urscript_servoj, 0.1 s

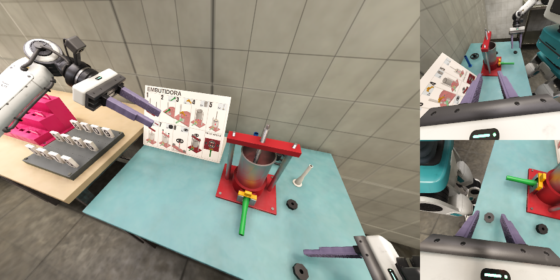R joints 94 121 -128 141 -84 54 -71, 193 -266 68, 11 57 -82, 98 -19 0, 62. L joints 72 51 -49 79 -55 92 -62, 499 182 328, -7 -82 -57, -100 9 0, 45. Torso joints 347. Base. Camera 153 2 562, 73 2 -68, 3 -100 0
servoj([1.6359, 2.1152, -2.2323, 2.4525, -1.4650, 0.9344, -1.2442]) # right
rq_move(131) # right
servoj([1.2620, 0.8878, -0.8568, 1.3805, -0.9602, 1.5998, -1.0781]) # left
rq_move(165) # left
set_torso([0.347])
set_base([0.000, 0.000, 0.0000])

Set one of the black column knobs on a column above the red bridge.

servoj([1.6431, 2.1126, -2.2406, 2.4508, -1.4713, 0.9357, -1.2389]) # right
servoj([1.2590, 0.8887, -0.8573, 1.3815, -0.9611, 1.5981, -1.0803]) # left
set_torso([0.348])
